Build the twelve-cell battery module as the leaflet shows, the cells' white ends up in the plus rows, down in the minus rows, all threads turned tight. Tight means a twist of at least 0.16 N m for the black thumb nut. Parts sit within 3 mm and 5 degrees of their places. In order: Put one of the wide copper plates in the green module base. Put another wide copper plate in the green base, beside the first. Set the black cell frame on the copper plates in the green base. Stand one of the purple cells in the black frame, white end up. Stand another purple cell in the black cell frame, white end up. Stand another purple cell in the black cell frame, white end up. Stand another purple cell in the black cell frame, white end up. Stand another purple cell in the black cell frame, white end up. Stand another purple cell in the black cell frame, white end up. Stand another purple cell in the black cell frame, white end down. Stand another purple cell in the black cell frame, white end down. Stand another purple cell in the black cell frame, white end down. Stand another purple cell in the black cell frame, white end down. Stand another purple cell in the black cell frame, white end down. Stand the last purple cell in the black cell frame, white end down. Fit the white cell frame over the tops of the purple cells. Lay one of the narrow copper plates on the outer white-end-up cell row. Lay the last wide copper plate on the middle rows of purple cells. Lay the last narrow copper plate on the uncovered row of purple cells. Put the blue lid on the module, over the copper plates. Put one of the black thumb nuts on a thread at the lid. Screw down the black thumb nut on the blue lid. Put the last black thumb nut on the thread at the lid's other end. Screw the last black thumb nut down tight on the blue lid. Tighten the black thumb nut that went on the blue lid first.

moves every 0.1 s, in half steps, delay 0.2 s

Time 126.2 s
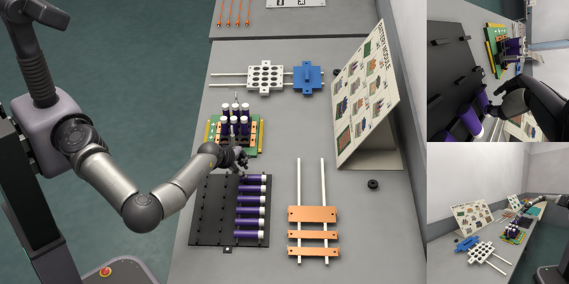C542 R496804552550587495510500599014t512521605i513559605m505536562r492534555e437749469

R501540501
R497528503
hold
hold
R499500501
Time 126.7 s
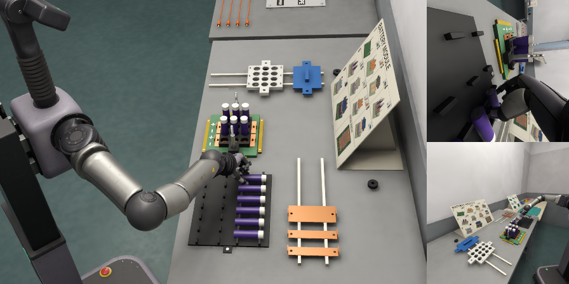C542 R496812552550587495509500600018t512518605i513561605m505536562r492534555e439749470

hold
Rt501506500i500496500
Ri500495500
Rt500506500i500495500
Rt500505500i500494500
Ri500494500
Rt500502499i500497499
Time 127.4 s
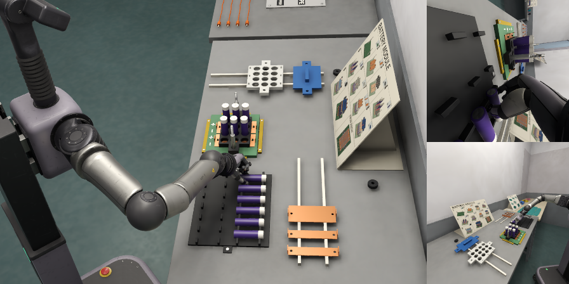C542 R496812552550587496509500600011t513523605i513557606m505536562r492534555e439749470

R501496501t500503499m500500499r500500499
R504486501m500500498r500500498
R510472501
R523454500m500500498r500500498
R535446498
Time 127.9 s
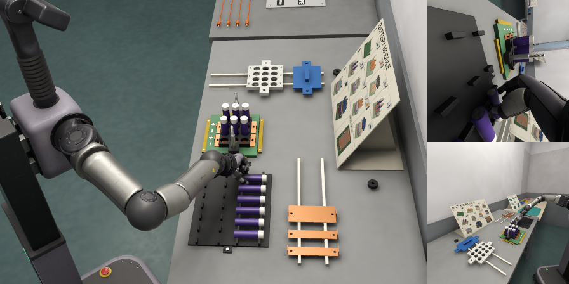C542 R497811552550587496509500600010t513524605i512556605m506537561r492534554e439749470

R545448497
R545458497
R533474498
hold
hold
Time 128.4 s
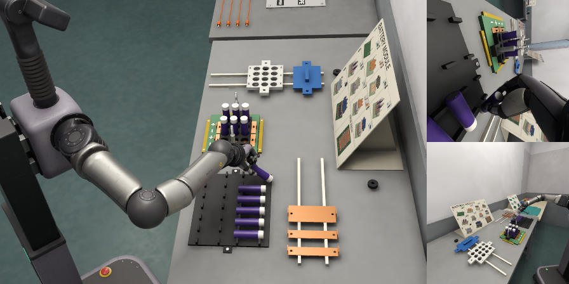C542 R505801552550587496509500600010t513524605i512556605m506537559r492534552e441747472

hold
hold
R499498501t500507498i501493498m500500499
R499494501t501510497i502490497m500500497r500500498
R499478501t501510497
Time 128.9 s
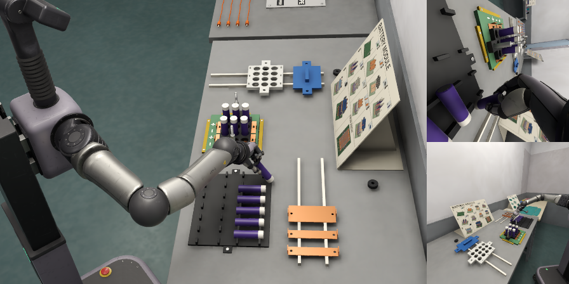C542 R506800552550587496509500600010t513524605i512556605m506537559r492534552e441747472

R497456506500502500500m500500497r500500498
R496434521504508504500i501491498m500500497r500500498
R493422541506516508500r500500498
R491430564509526514500m500501498r500501498
R490446579510532518500e549478548
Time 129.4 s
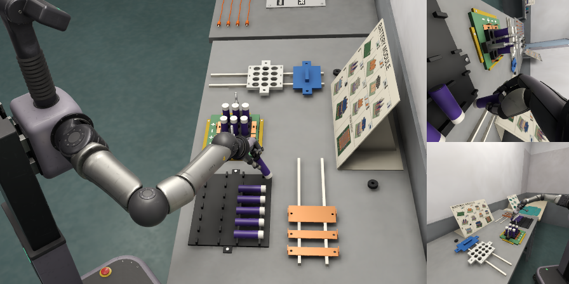C542 R506793553548587495512499599008t513525604i513555605m506537555r492534550e442746473

R488462586513536521500
R488468589514536522500m500500499r500501499
R487468588514538522500
R488466586513538521500
R488466586514538520500
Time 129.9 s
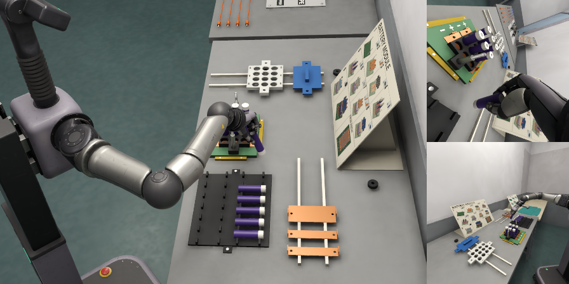C542 R504783570534594493536494593009t513525604i513555605m506538553r492536548e452740485

R488466586514536520500
R488468586514536520500
R487468585513536521500
R487468585513536521500
R487468585513536521500e519480583
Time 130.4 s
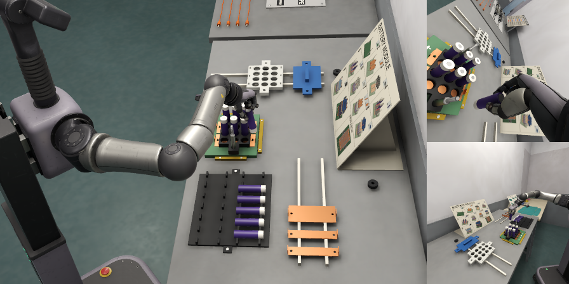C542 R501776588517598496561493579008t513525604i513555605m506538553r492536547e460734501

R487472585514536520500e515484582
R487480577513534518500e511488575
R491502555510524513500e508498555
R493524530504514507500e505508527
R496528510
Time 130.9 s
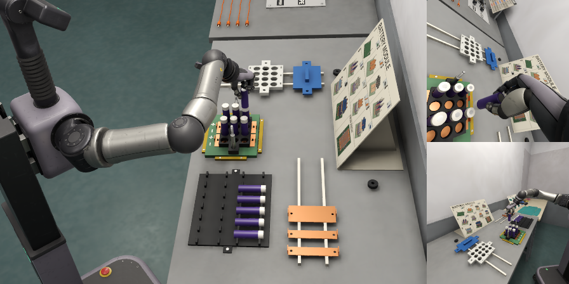C542 R498771606501600503580497560008t513525604i513555605m506537553r492536547e463730518

hold
hold
hold
hold
hold
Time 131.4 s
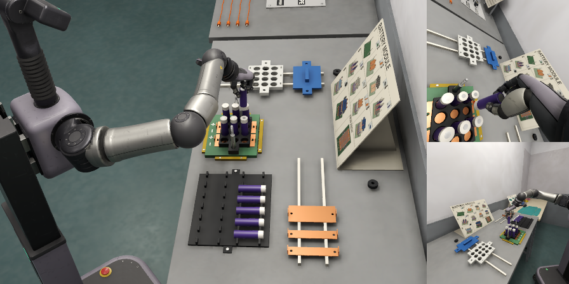C542 R498775609499600504582498557008t513525604i513555605m506537553r492536547e463732519

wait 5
R496504499499500496500
R494514497496500493500
R493540499494500492500
R494564500
R496578501
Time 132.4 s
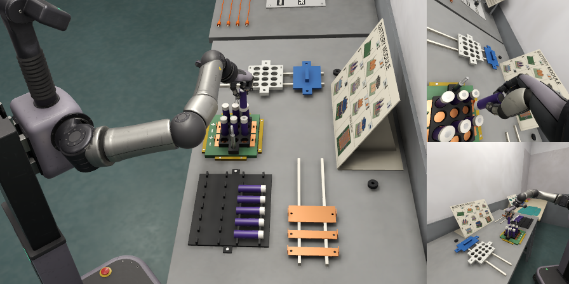C542 R498777608502600502582497557008t513525604i513555605m506537553r492536547e463732519

R497576500e506534503
R497562500
R497548500
R499536501
R497532500
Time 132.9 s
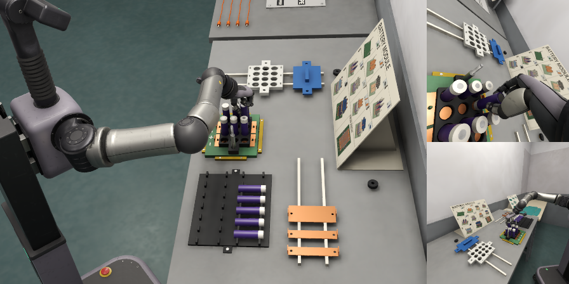C542 R497793608503600501582497557008t513525604i513555605m506537553r492536547e464738520

R497522500
hold
hold
R496498501
hold
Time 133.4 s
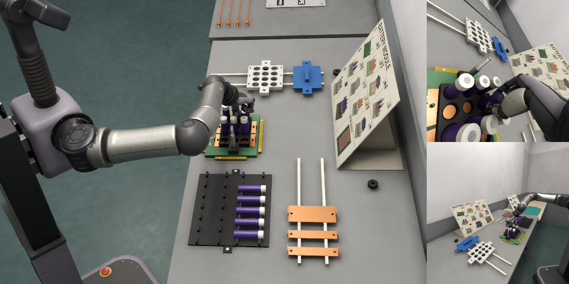C542 R498797608503600501582496557008t513525604i513555605m506537553r492536547e465740520

Rt500506498i501492498
Rt500502500i500497500
Rt500499500i500501500
Rt500498500i500502500
hold
hold
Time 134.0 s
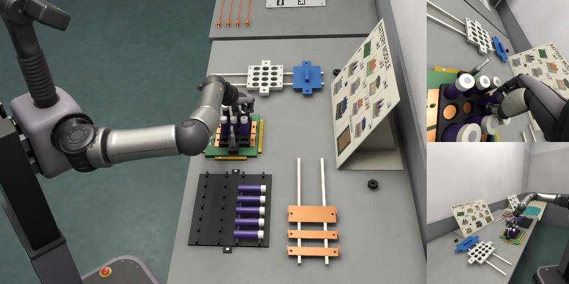C542 R497797608503600501582496557010t513524604i513556606m506537553r492536547e465740520

R497494500
R497476500
R497454497
R496436479499492496500
R494432455496482490500
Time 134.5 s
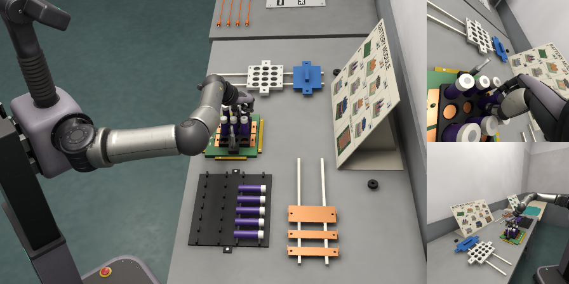C542 R497795608503600501582497557012t513523604i513558605m506537553r492536547e464738520

R495446425490472485500e485488418
R493464407487466482500t500499500m500499504r500499503
R492478397486462480500m500500505r500498505
R489484394484460479500m500500505r500498506
R489488394484460479500t500499500m500500505r500499505
